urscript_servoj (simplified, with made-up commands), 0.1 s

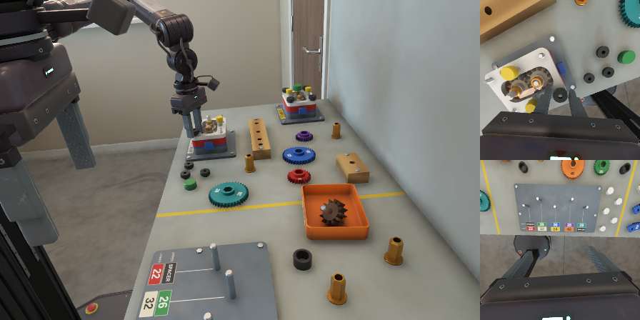R joints 14 136 -9 117 -74 44 113, 339 -437 313, 0 0 -100, 0 -100 0, 110. L joints 104 45 -115 112 -72 3 120, 435 190 84, 0 0 -100, -58 -82 0, 34. Torso joints 766. Base. Camera 483 -712 470, 8 87 -49, 99 -14 -9
right: servoj([0.2462, 2.3807, -0.1603, 2.0362, -1.2977, 0.7592, 1.9729])
right: rq_move(0)
left: servoj([1.8145, 0.7925, -2.0043, 1.9564, -1.2645, 0.0583, 2.0945])
left: rq_move(176)
set_torso([0.766])
set_base([0.000, 0.000, 0.0000])

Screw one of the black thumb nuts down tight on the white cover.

right: servoj([0.2459, 2.3833, -0.1582, 2.0342, -1.2993, 0.7625, 1.9713])
left: servoj([1.8134, 0.7915, -1.9979, 1.9551, -1.2718, 0.0598, 2.5661])
left: rq_move(215)
set_torso([0.765])
set_base([0.000, 0.000, -0.0003])
